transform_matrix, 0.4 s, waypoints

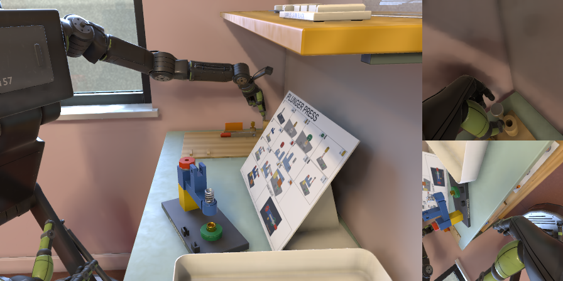R 418 -187 102, -41 90 17, 33 32 -89, 96, tips 15 -12 123, 21 106 124, 4 106 125, -13 107 122, -28 104 102. L 438 792 96, 32 12 -94, 27 -96 -3, 27, tips 15 -18 125, 15 -75 126, 6 -44 74, -10 -40 66, -21 -39 60. Base. Camera 888 -500 504, -44 82 -37, 88 47 -3
right matrix: 0.853 0.328 -0.405 0.418 0.305 0.317 0.898 -0.187 0.423 -0.890 0.170 0.102; gripper: 0.096; thumb: 0.015 -0.012 0.123; index: 0.021 0.106 0.124; middle: 0.004 0.106 0.125; ring: -0.013 0.107 0.122; little: -0.028 0.104 0.102
left matrix: 0.906 0.272 0.325 0.438 0.246 -0.962 0.118 0.792 0.344 -0.027 -0.938 0.096; gripper: 0.027; thumb: 0.015 -0.018 0.125; index: 0.015 -0.075 0.126; middle: 0.006 -0.044 0.074; ring: -0.010 -0.040 0.066; little: -0.021 -0.039 0.060
base: 0.000 0.000 0.000

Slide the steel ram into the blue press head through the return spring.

right matrix: 0.853 0.329 -0.405 0.417 0.304 0.319 0.898 -0.187 0.424 -0.889 0.172 0.102
left matrix: 0.906 0.272 0.325 0.440 0.246 -0.962 0.120 0.792 0.346 -0.029 -0.938 0.090; index: 0.015 -0.076 0.126; ring: -0.010 -0.040 0.065; little: -0.022 -0.039 0.059
